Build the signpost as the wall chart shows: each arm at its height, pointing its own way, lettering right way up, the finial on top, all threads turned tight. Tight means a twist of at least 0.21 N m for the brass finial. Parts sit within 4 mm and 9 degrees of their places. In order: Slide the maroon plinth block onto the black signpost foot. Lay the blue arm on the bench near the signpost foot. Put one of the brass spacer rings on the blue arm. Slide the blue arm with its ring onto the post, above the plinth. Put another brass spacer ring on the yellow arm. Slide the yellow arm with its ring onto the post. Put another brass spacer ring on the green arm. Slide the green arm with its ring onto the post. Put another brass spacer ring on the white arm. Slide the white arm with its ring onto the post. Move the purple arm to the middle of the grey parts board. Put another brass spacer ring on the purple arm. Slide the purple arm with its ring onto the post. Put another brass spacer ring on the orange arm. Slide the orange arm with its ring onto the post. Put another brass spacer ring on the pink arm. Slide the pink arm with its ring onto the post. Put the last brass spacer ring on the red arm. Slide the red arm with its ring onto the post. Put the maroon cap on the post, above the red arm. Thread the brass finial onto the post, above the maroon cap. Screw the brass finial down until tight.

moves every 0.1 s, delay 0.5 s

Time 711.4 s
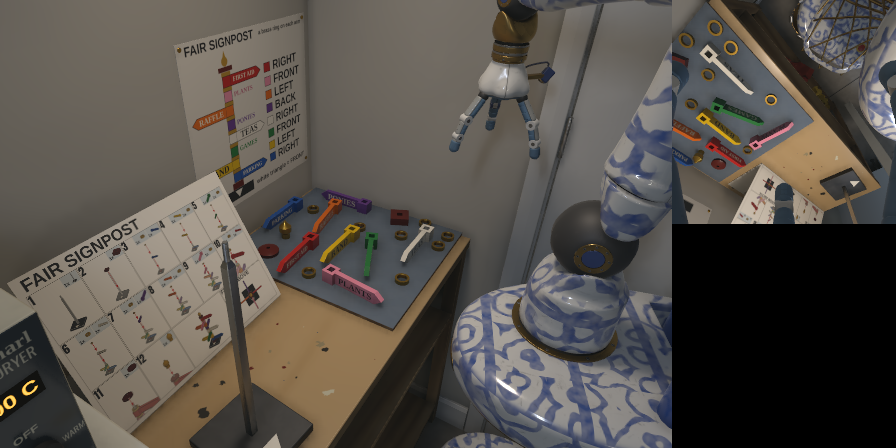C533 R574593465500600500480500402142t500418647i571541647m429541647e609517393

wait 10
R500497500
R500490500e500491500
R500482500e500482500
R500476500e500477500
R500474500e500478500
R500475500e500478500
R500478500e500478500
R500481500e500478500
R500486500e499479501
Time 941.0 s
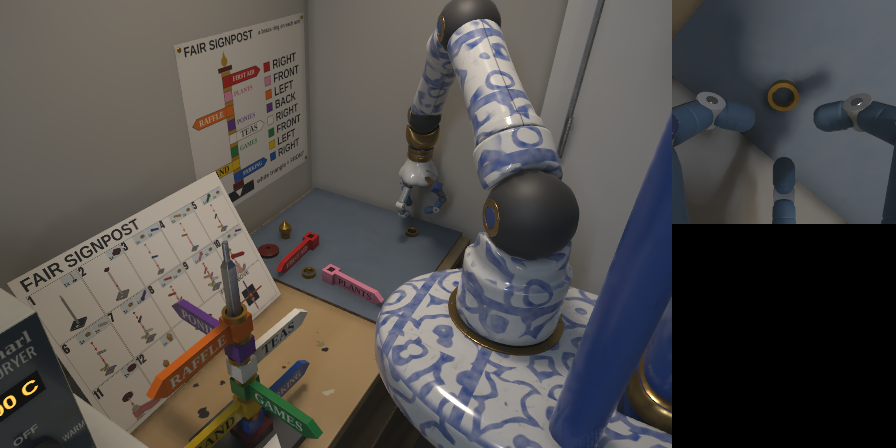C533 R548660509501600500402501519047t500469633i527516632m473516632e552539452

R500522500
R500510500
hold
hold
Rt500504500i496498500m505497500
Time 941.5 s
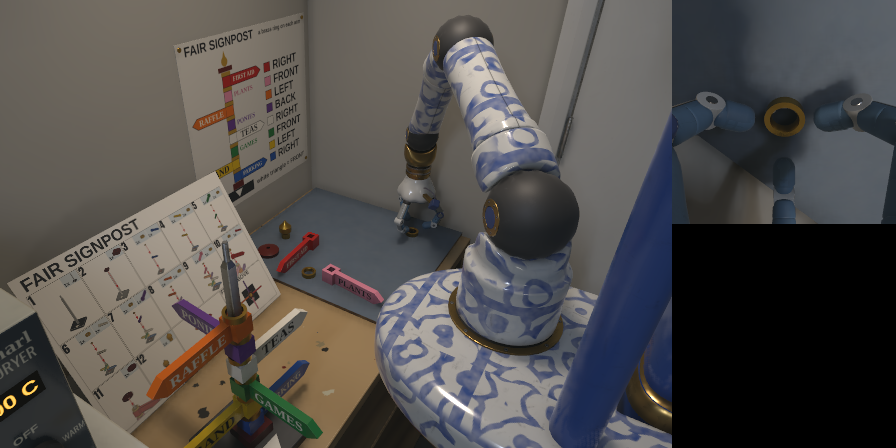C533 R548673510501600499402501519047t500469632i527516632m473516632e552548457

Rt500510500i491495500m509495500
Rt500510500i490494500m510494500
Rt500501500i498499500m501499500
Rt500502498i498499498m503498498
Rt500504497i495497496m506497496
Rt500507497i492496495m508496495
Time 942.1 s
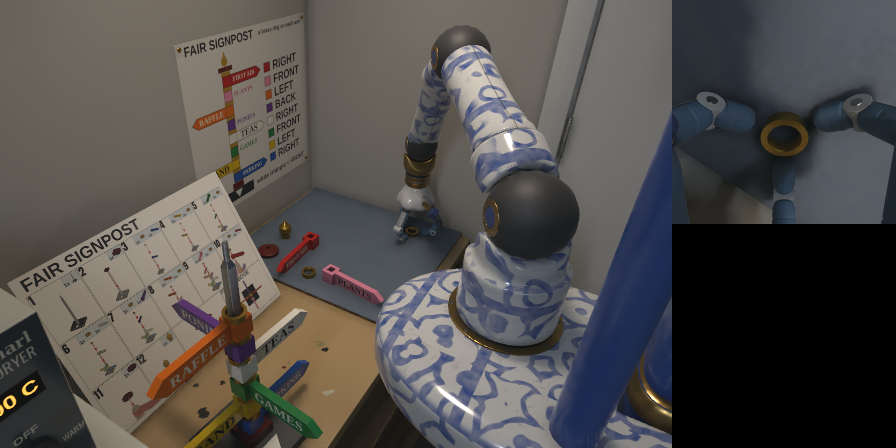C533 R548677510501600500402501519046t500469632i527515632m473515632e552552458

R500500500
R500494500i493496497m507496497
R499482500t500505498
R496471498500503500500
R491466495500508500500
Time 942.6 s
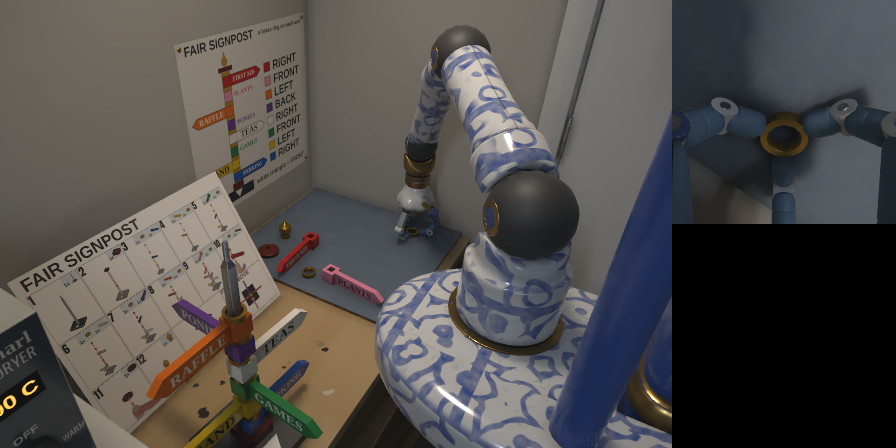C533 R548677510501600500402501519028t500478631i519511631m481511631e552552458

R483470491499515500500
R475481487499522500500
R465492481499530500500
R457497474500539500500
R453498469500544500500
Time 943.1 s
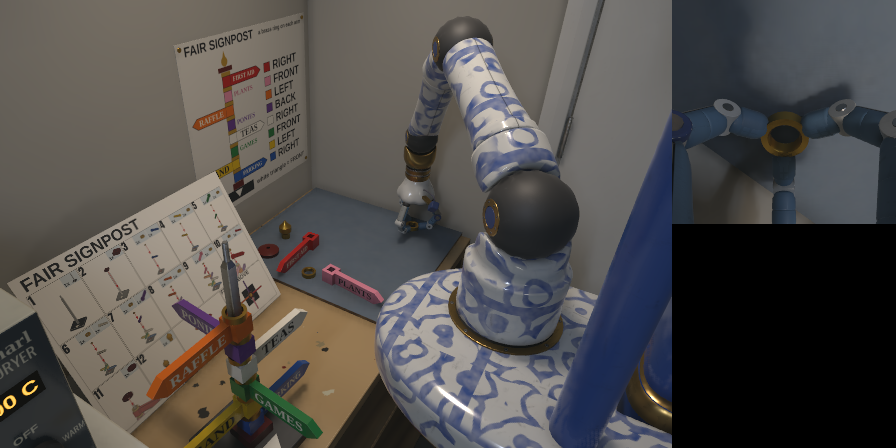C533 R548671510501600500402500521027t500479632i519511631m482510631e551547456

R454498466500546500500
R456498464500546500500e456493472
R459499462500547500500e457494470
R461499461500547500500e462494468
R464498460500547500500e466495466
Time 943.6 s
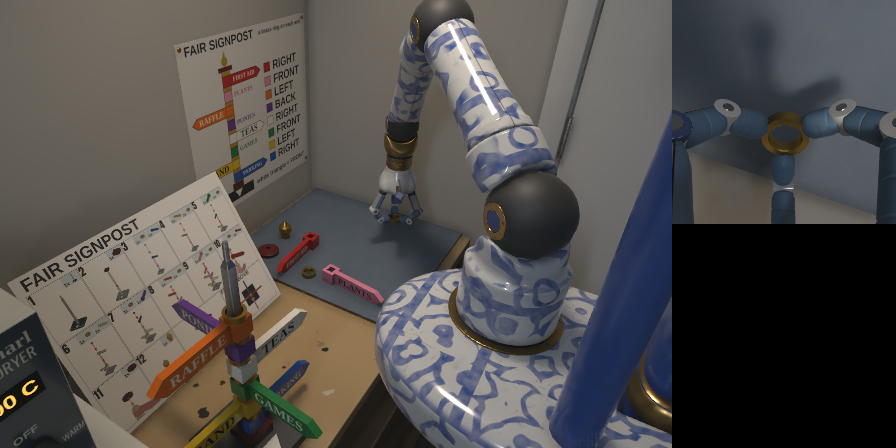C533 R533662501500600500422500562027t500479632i519511631m482510631e538538448

R468498460499544501500e469496465
R472499461499541501500e473496467
R478499468500535500500m507498497e480497472
R486499477500525500500e487498479
R492499487499514500500e493499488
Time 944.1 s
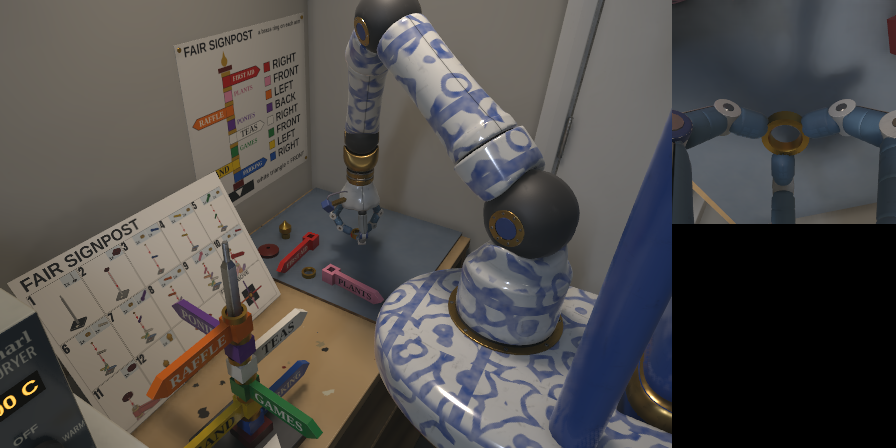C533 R511661482501600500495500600027t500479632i519511631m482510631e516534433

R497500494499505500500
hold
R500500500500500500500
hold
hold
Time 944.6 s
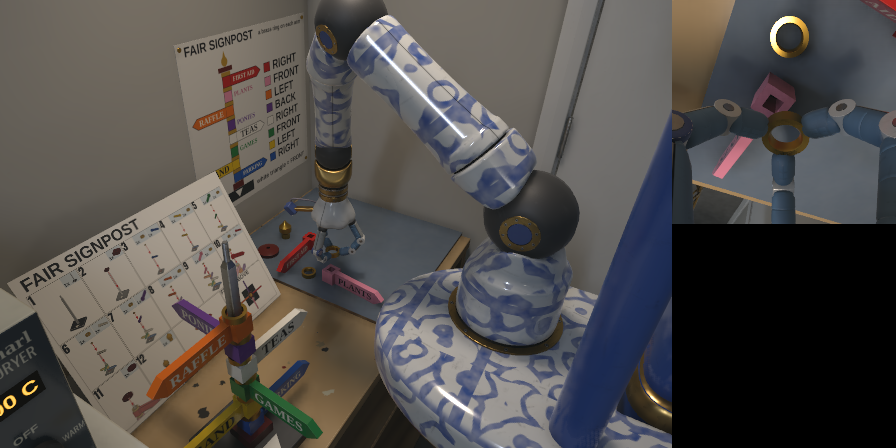C533 R498661464500600500559500581027t500479632i519511631m482510631e504532417

R501509500
R501519500
R501523500
R500518500
R500510499
R500503500
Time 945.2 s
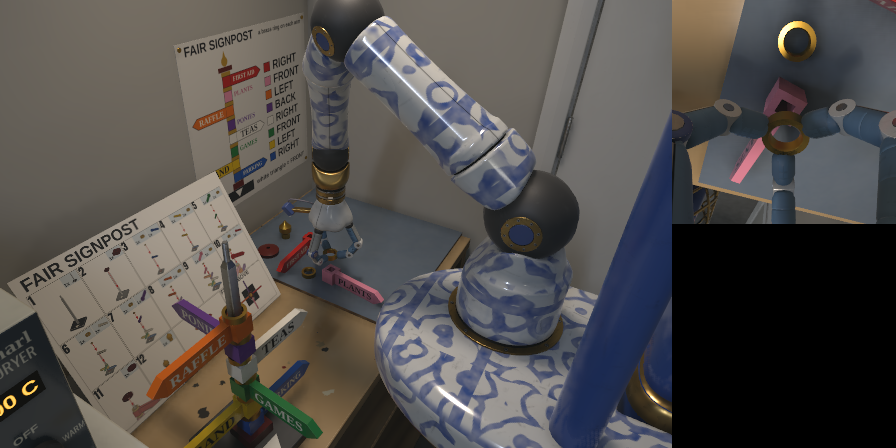C533 R497661462500600500563500578027t500479632i519511631m482510631e504532416

hold
hold
R500501500t500503499i496497498m504499499
Rt500500501i499500500m501500500
Rt500499500i501500500m499500500
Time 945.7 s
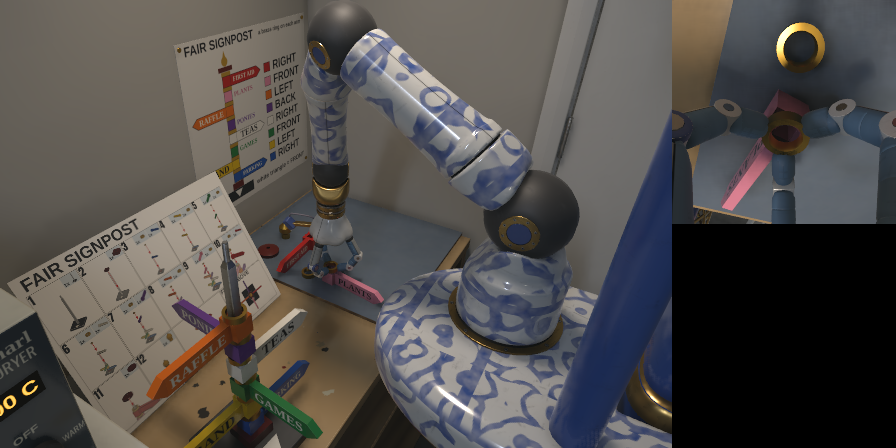C533 R497670462501600500562500578027t500479632i519511631m482510631e502538421

R500498500t500498500i501501500m498501500
R501487501499500499500t500497500i502501500m498501500
R501477502497500496500t500497500i502501500m498502500
R502477506492500490500t500493500i506503500m494504500
R503483511487500484500i505503500
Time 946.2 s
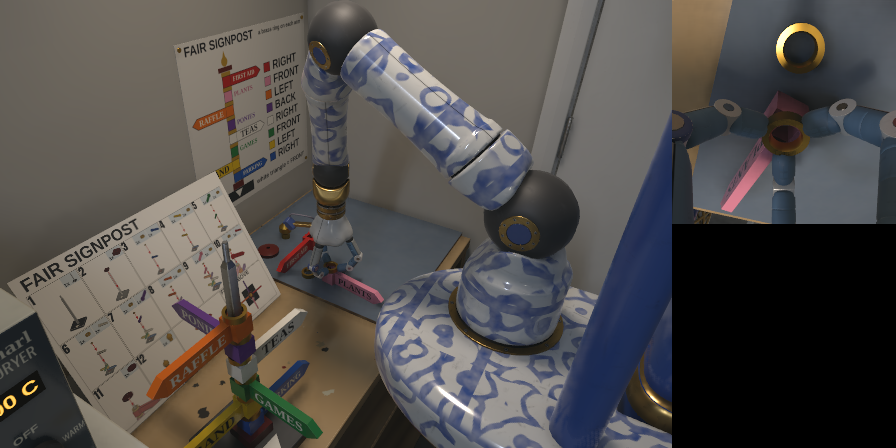C533 R497670462500600500562500578028t500479632i520512632m482510632e502538421

R505489513486500483500t500495500m495503500
R505492510489500485500m497502501
R504496505493500490500
hold
hold
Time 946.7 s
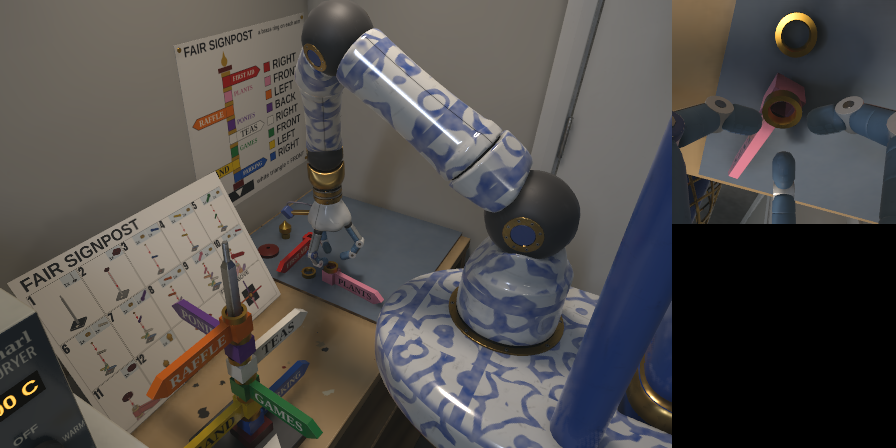C533 R498662464509599492562500578039t500472632i524514632m477513632e500537417

hold
Rt500495504i493496503m507496503
hold
Ri493496503m507496503
Rt500498502i492496503m508496503
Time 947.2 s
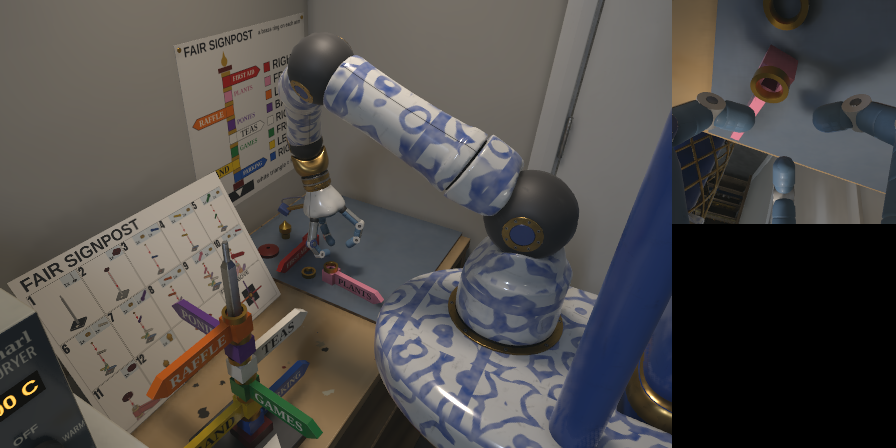C533 R500659467527594479563499578046t500469632i527515632m473515633e495547420

Ri492496502m508496502
Ri492495502m508495502
Rt500499501i492495502m508495502
Ri492495501m508495501
Ri492495501m508495501
Rt500499501i495497502m504497502
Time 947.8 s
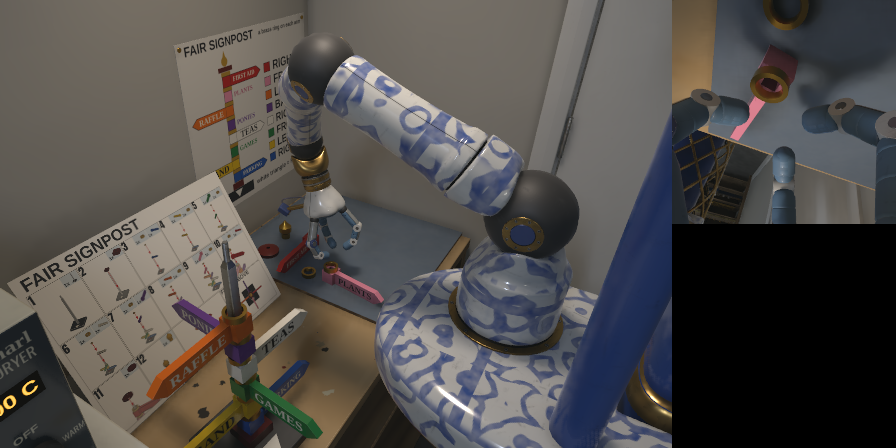C533 R500659467527594479563499578038t500464636i519511636m481511637e495547420

Ri499499503m501499503
Rt500498503i501501504m499501504
R500501500t500497503i503502504m497502504
R500508500t500496504i503502504m498502503
R500516500t500495503
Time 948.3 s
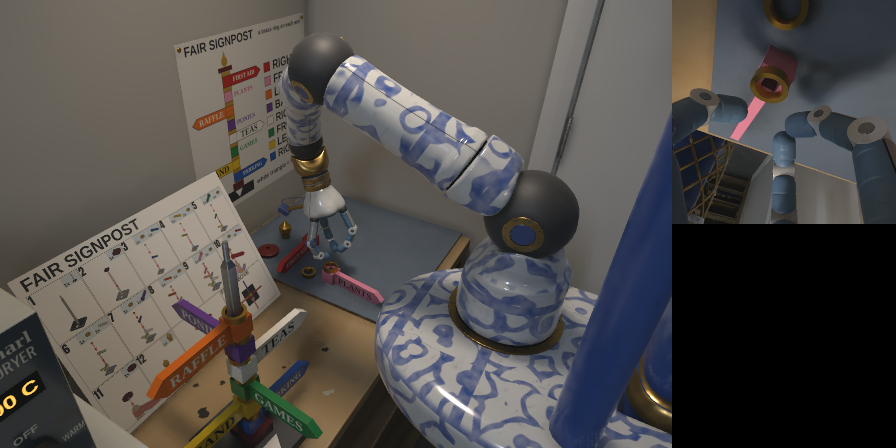C533 R500659467527594479563499578021t500463638i507504639m492504640e495547420

R500523500t500495503
R500525500t500495503
R499520499t500494503
R498513497
hold
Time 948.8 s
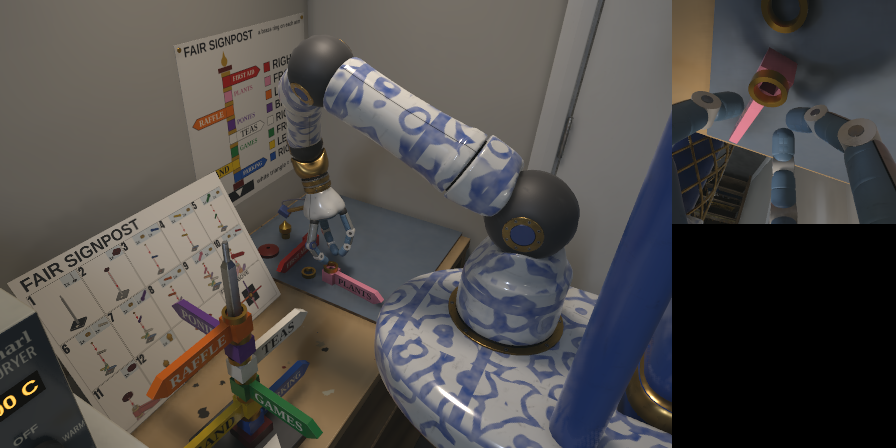C533 R500661467527594479563499578027t500458643i510505646m490505646e495548420

Rt500499500
R500500500
hold
Rt500511500
Rt500520500
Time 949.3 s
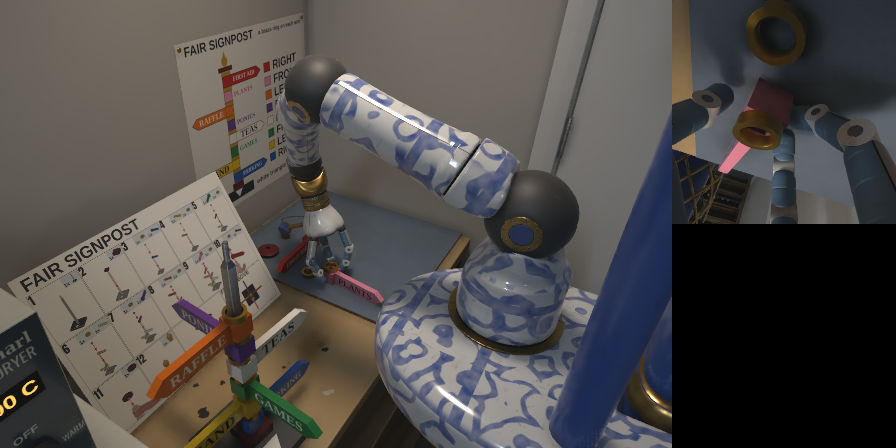C533 R500671466527594479563499578033t500450647i511506647m490506647e493555423

Rt500518500
hold
Rt500512498i500499499
Rt500516497i500497499m500497500
Rt500519495i499495498m499496499
Rt500520493i499492497m499493498
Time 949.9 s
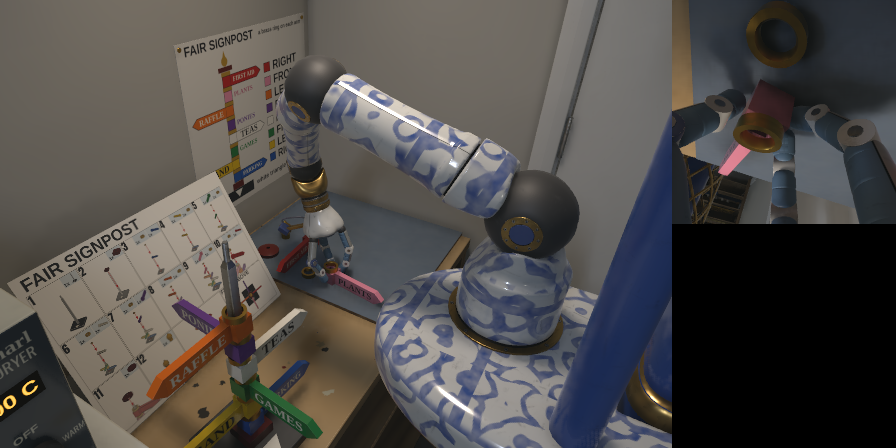C533 R500671466527594479563499578025t500463647i510506647m490506647e493555423

Rt500520491i499488496m500489497
Rt500520490i499484495m500486496
hold
hold
R500496500500500498500
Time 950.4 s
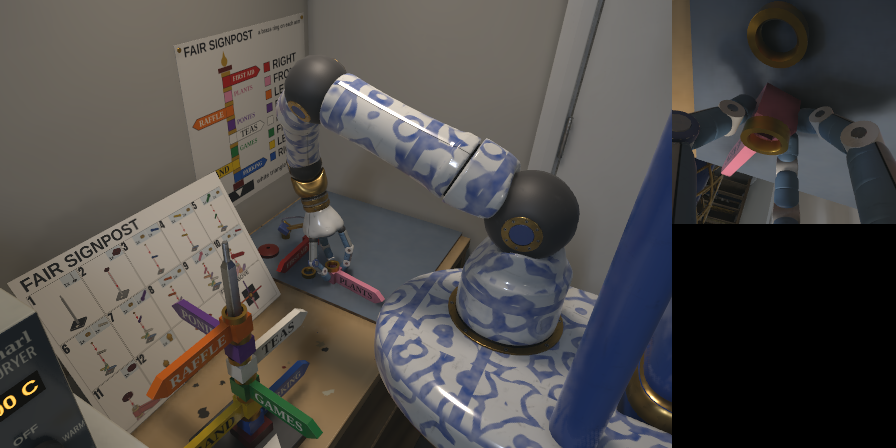C533 R500671466527594479563499578024t500469648i510510647m490510647e493555423

R499491500499500497500
R499484500
R500476500499500499500
R500464499
R498454498e504473485
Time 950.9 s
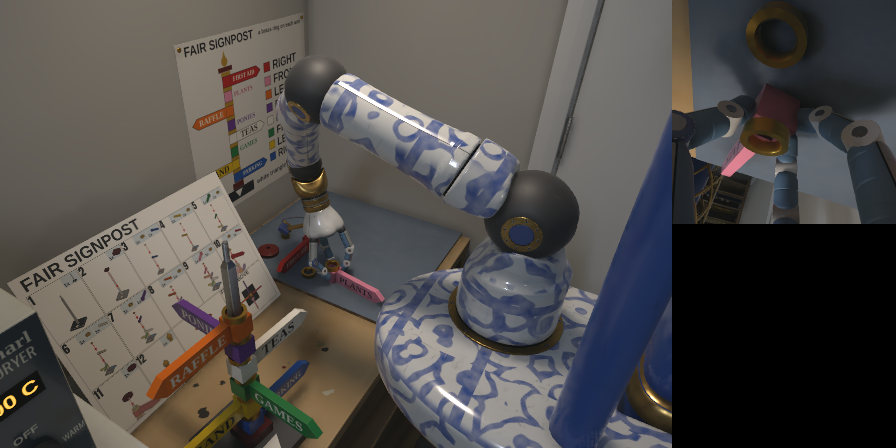C533 R500671466528594479563499578023t500468646i510509646m490508646e493556422

R493445493
R489441487
R483443480
R478447473
R473452465
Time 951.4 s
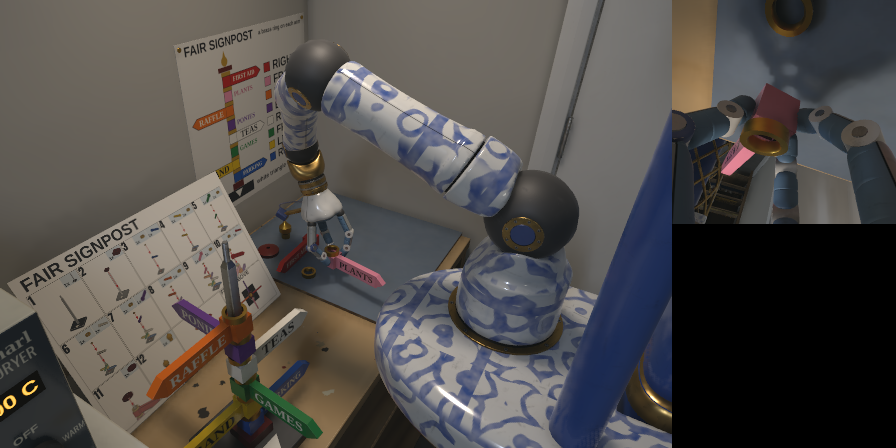C533 R500658466530593478563498578023t500468646i510509646m489508646e494550420

R471455459499499499500
R470458454
R471460452
R474461450
R476461448499499500500
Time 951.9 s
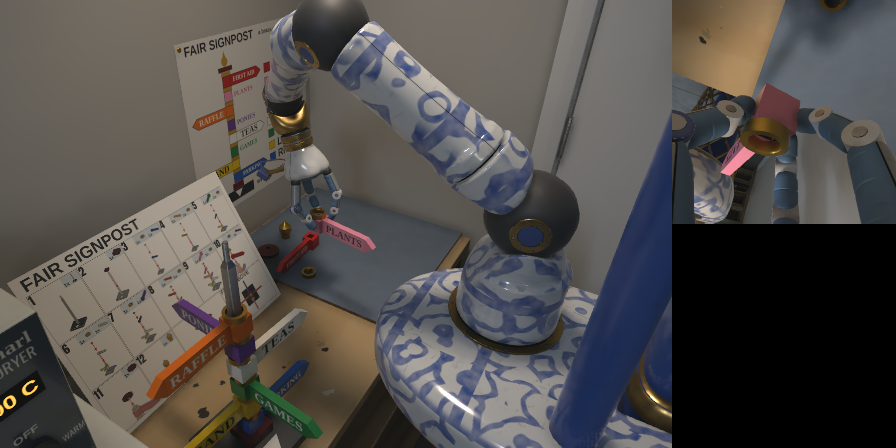C533 R491630456529593478563498578023t500468646i510509646m489508646e498532406

R479461447e516484470
R481461446
R484462445499499499500
R487462444
R489463442
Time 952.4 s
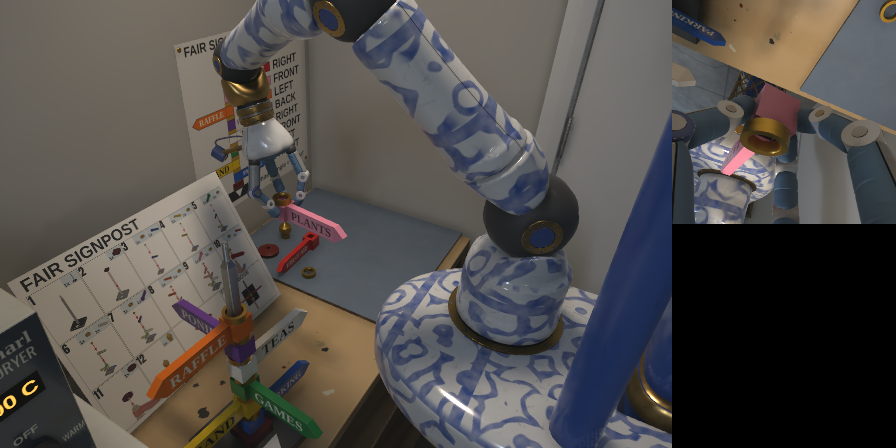C533 R477608432530593479562498579023t500468646i510509646m489508646e505519389

R492464441
R495467441
R499471441499499499500
R501478447
R503485455499499500500
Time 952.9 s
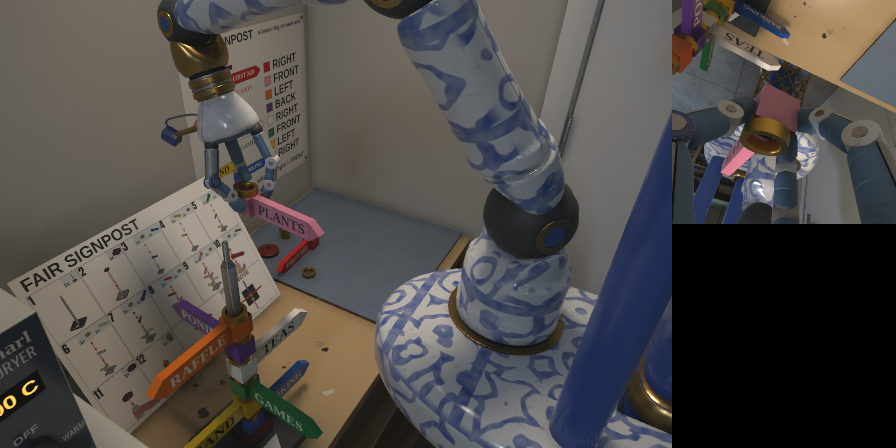C533 R469586400530593480560498580023t500468646i510509646m489508646e518509373

R503494467
R503499478
R501501489
hold
hold
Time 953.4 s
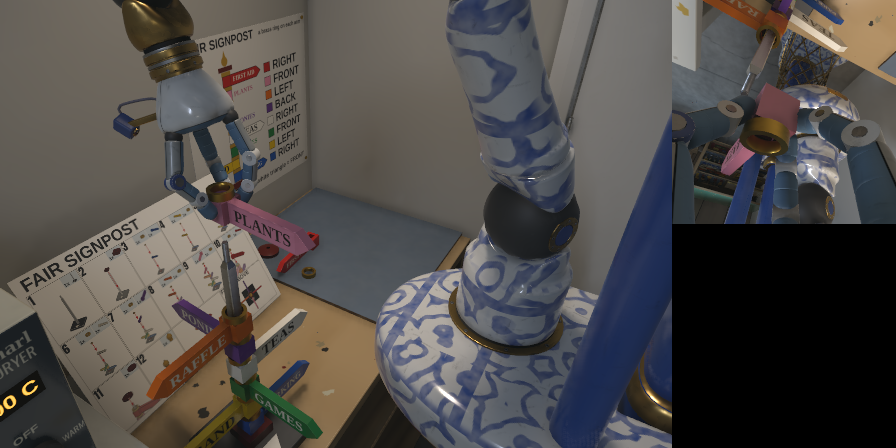C533 R468574374531593480559498581023t500468646i510509646m489508646e526505368

hold
R500504504500499500500
R500509507501498500500
R500513505
R500514502501499500500
R500515500
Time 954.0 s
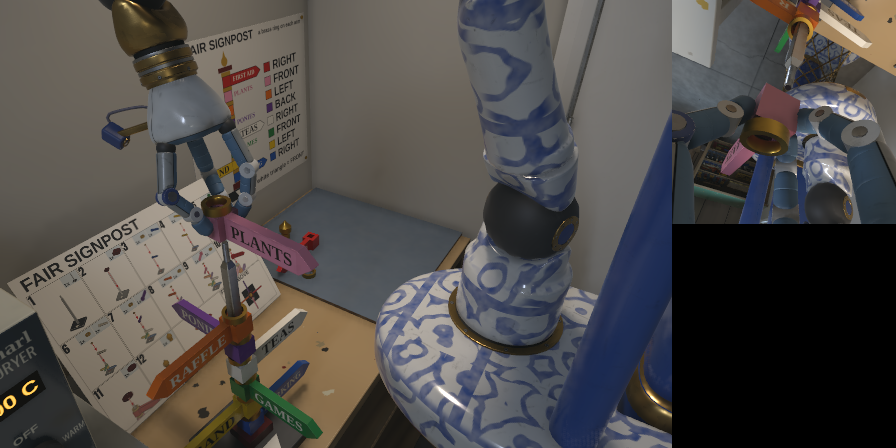C533 R469573366531593480559498581023t500468646i510509646m489508646e529504366

R500517500
R500519500
R500520500e495503494
R500521500e495504493
R500523500
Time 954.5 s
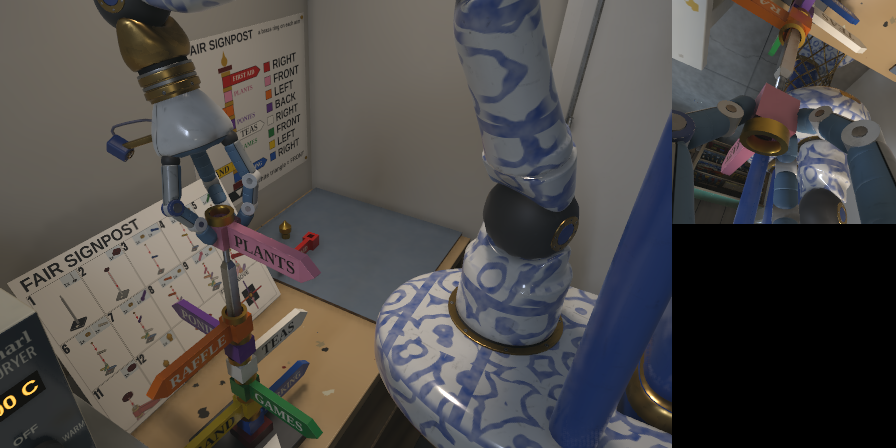C533 R469579368531593481557497582023t500468646i510509646m489508646e528505365

R500529501
R500534500
R500531500
R500523500
R501512500
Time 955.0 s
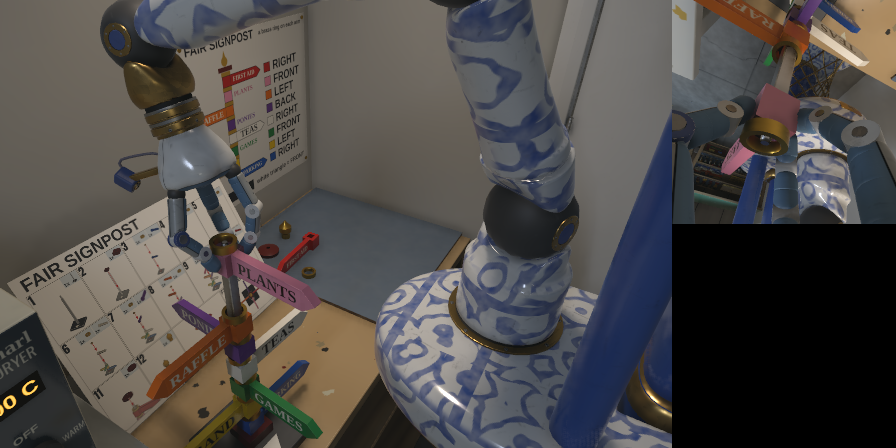C533 R469588368532593482557497582023t500468646i510509646m489508646e525507363

hold
hold
R500499500t500501500i500498500m500498500
R499499500i500499500m500499500
Rt500501500i501500500m499500500
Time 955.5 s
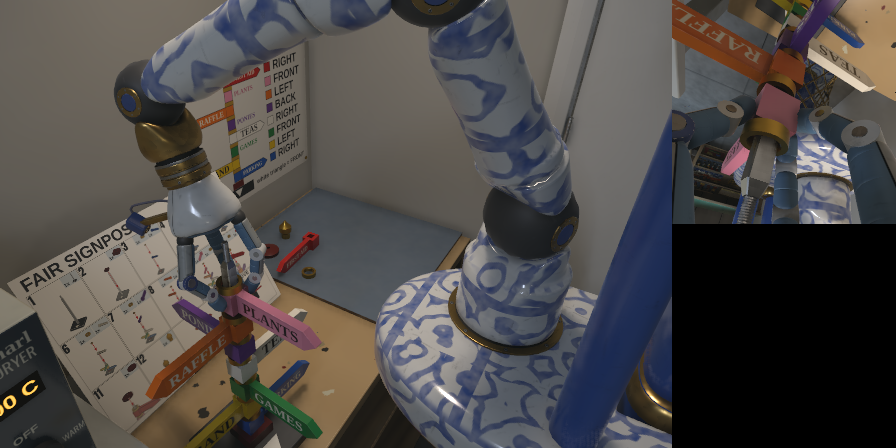C533 R469603368532593481557497582023t500468646i510509646m489508646e520510361

R499499499t500500499i501500500m499500500
Rt500499500i502500500m498500500
R498497499t500498500i503500499m497500499
R496489501t500491501i506500495m495500495
R493480503t500482501i516504491m487504489
R491471507500501501500t500477500i524509487m477509486
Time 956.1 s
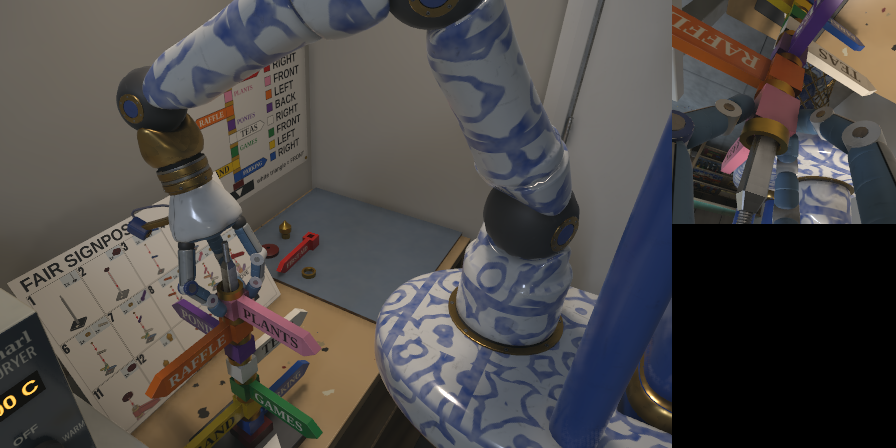C533 R469604368531593482557497582026t500467647i510511647m489510647e520510361

R490468511t500482499i522510497m479510499
R493476515501501501500t500491499i513507505m486508507
R496487516501502501500t500498500i504503508m495503508
R498495510t500502500
Rt500503500
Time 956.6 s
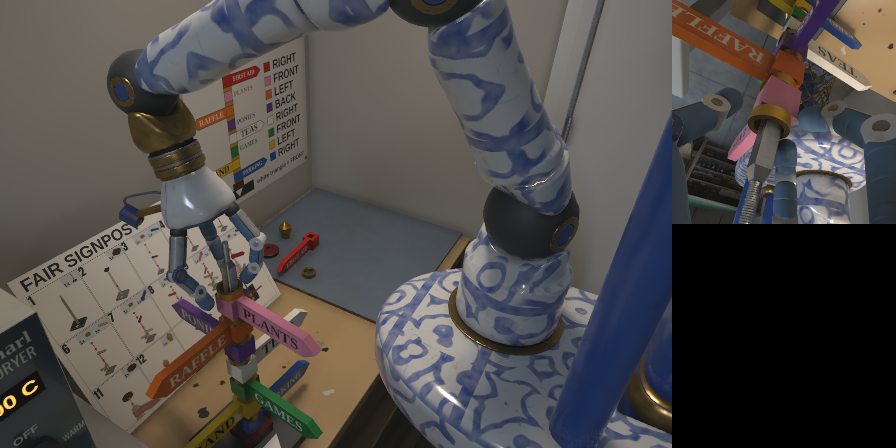C533 R467598369531593482557497582046t500453648i520512640m481512639e520510362

Rt500504500
Rt500504500
Rt500504500
Rt500504500
R501501504t500504500i496497495m504498495
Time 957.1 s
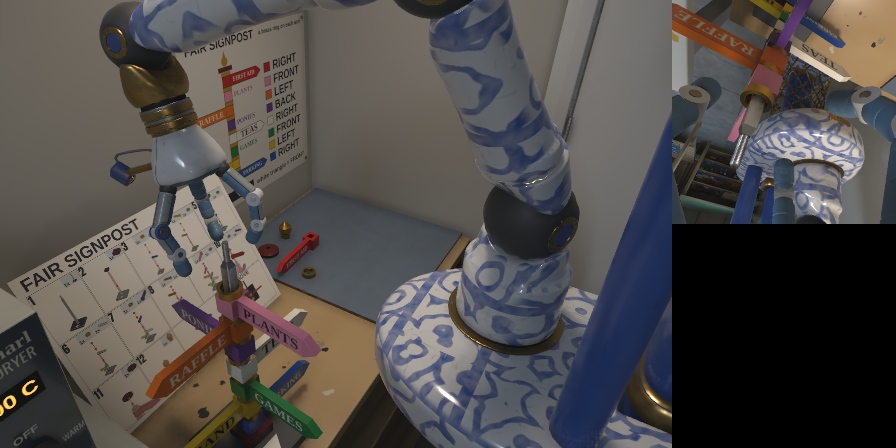C533 R464590375529594482559498581079t500442647i537521644m464521643e521509365

R502504514501502501500t500509500i491495489m505497494
R505510527502504502500t500512495i496497494m504497494
R509520538502505503500t500512492i497498494m504498494
R511529546503506504500t500511489i498499497m504498495
R512535551504507505500t500510492i498499498m502499498e493502509
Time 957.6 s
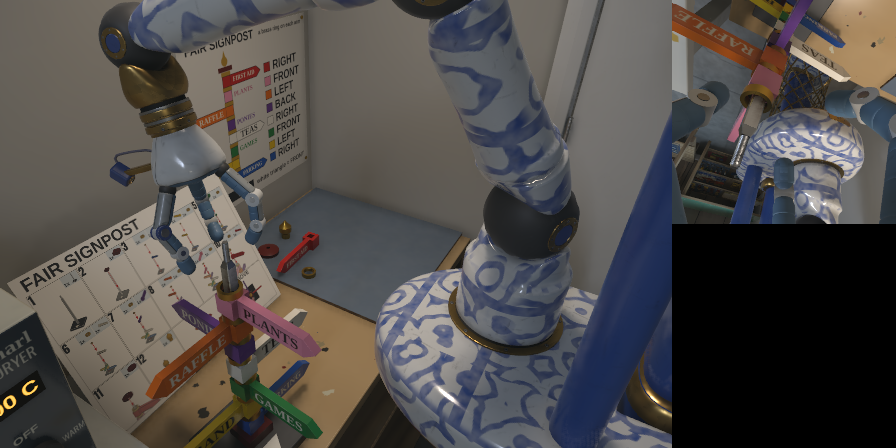C533 R464590375529594482559497581073t500448647i535520643m465520643e521509365

R512537552505507505500t500511498i490494495m510494496e489505509
R512539552505507505500t500498501i499500499m501500499e485508512
R512540553505508505500t500499497e482511515
R511540552505508505500
R510540551505507505500m498501500
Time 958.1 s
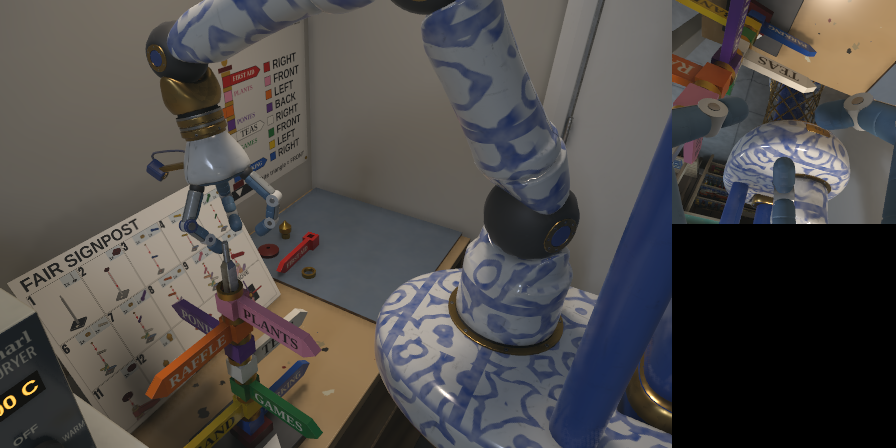C533 R467600392523596482566498575051t500465637i528516633m472516634e520509369

R511541551505506505500
R511541551505507505500
R512542551506507504500
R512541551506507504500
R513541550505506504500
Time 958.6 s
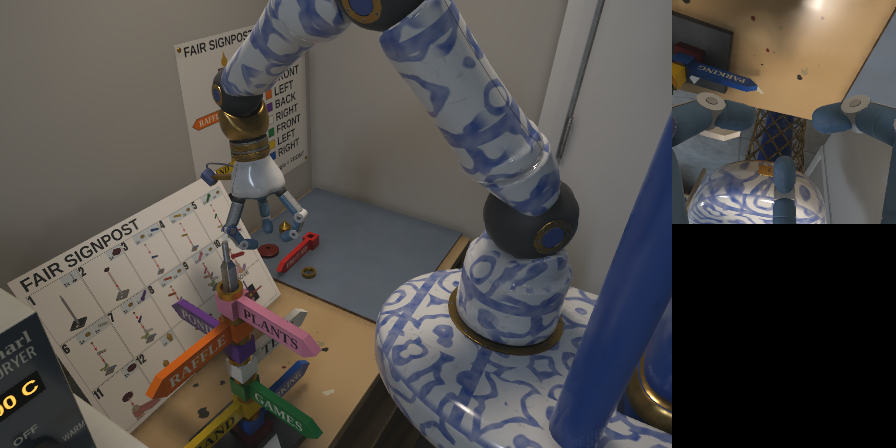C533 R473621420513598487576499565046t500469633i526516632m474516633e511514376

R514540548505506504500
R514537545505506504500
R512531538504505503500
R509523528503503502500
R505514517503502502500
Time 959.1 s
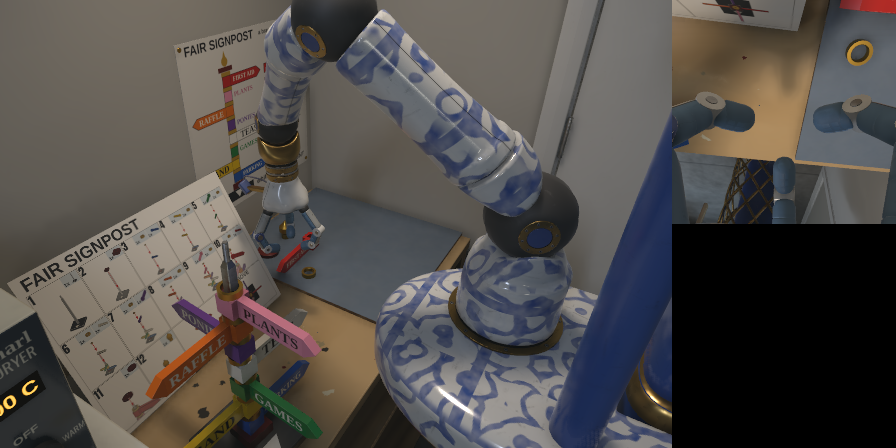C533 R478643446506600493583499555047t500469632i527516632m473516632e499525392

R502506507
hold
hold
R499510500
R499521500
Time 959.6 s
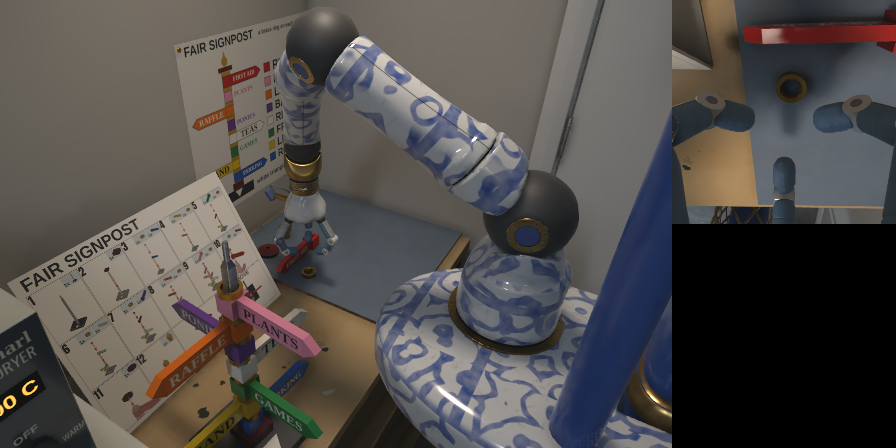C533 R485659466502600499588499548047t500469632i527516632m473516632e496538410

R499532500
R500536500e492525511
R500531500
R500522500
R500511499
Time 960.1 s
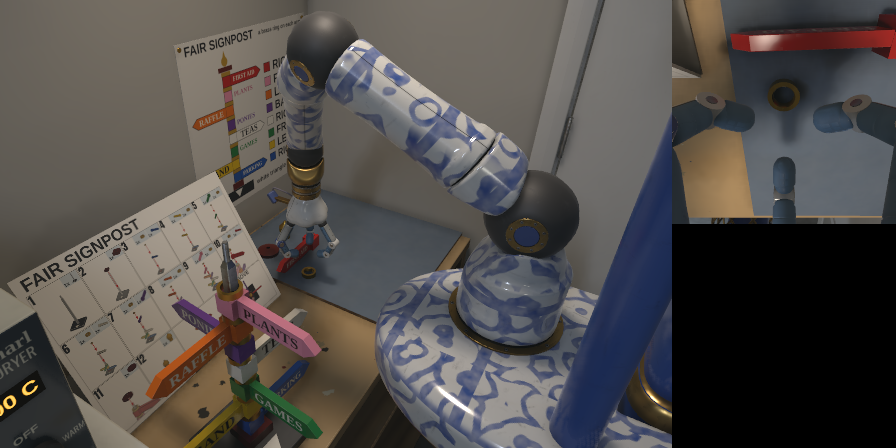C533 R484664467500600500588500548047t500469632i527516632m473516632e495541414

R500503500
Ri501500501
hold
Rt500501501i499499501m501499501
Rt500507501i494496501m506496501
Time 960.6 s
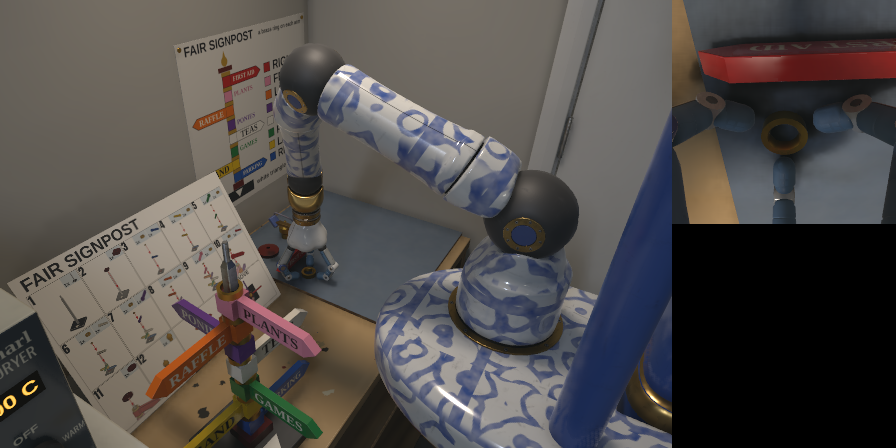C533 R484677467501600500588499548047t500469632i527516632m473516632e492550417

Rt500511500i490494500m510494500
Rt500511500i490494500m510494500
Rt500501499i498499499m502499499
R500501500t500502498i497498497m504498497
Rt500504497i493496495m507496495
hold
R500498500t500506498i492496497m507496497
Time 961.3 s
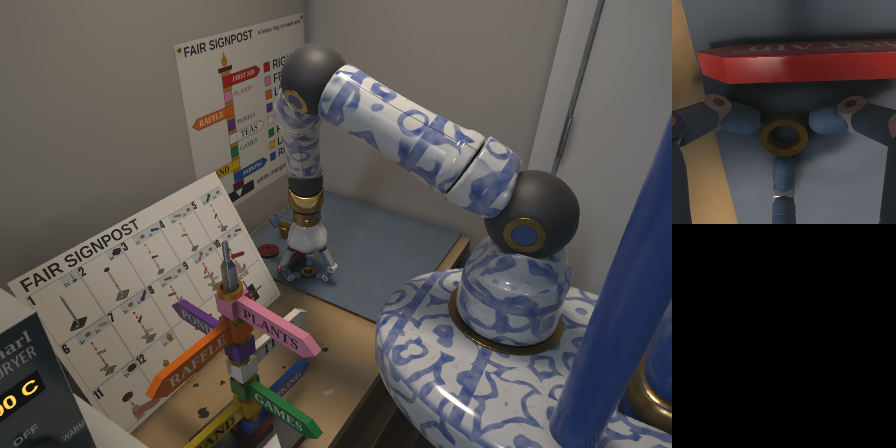C533 R484677467500600500588500548032t500477633i520512633m479512632e492551418

R500488501
R500476502500501500500i493496496
R500467507500505500500m507496496
R499466514500510500500
R498475526500518500500
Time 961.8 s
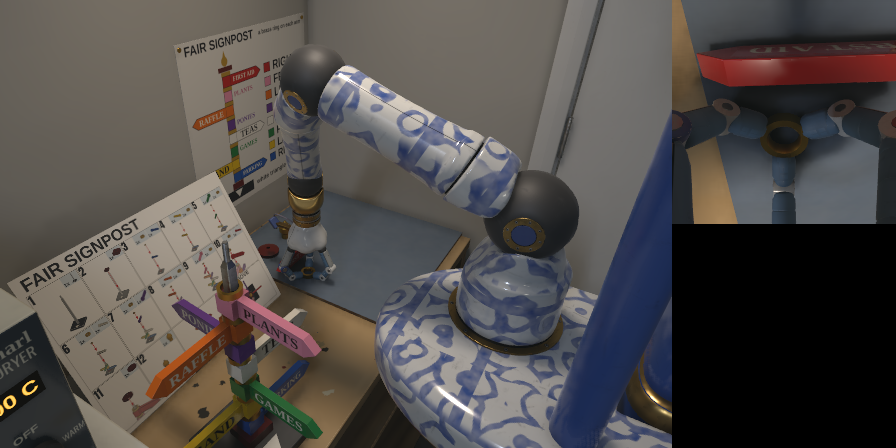C533 R484678467500600500588500548027t500478631i518511631m481511631e492551418

R498486536499526500500
R500493546499533500500
R501496549500535500500
R502497541501529500500
R502498528501519500500
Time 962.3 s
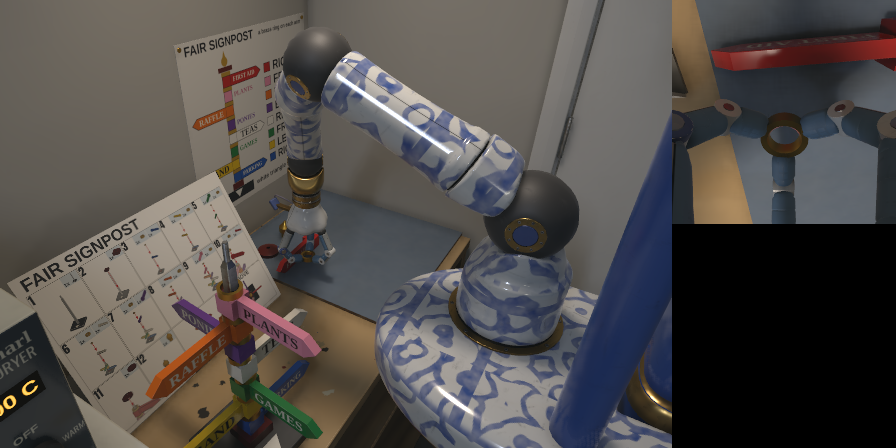C533 R484664471500600501592500538027t500479632i518511632m481511631e494544415

R501499514501510501500
hold
hold
hold
R501510501
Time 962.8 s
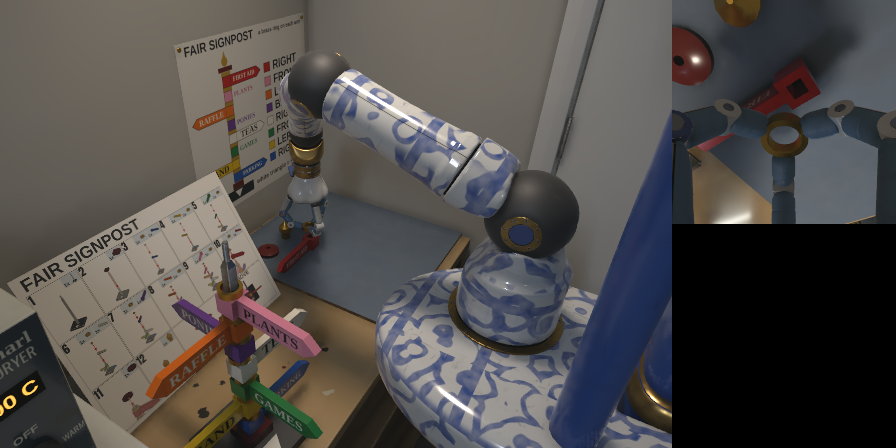C533 R484661492501600500599499489027t500479632i518511632m481511631e495555424

R502520501500500499500
R502522501
R500518500500500500500
R500511499
hold
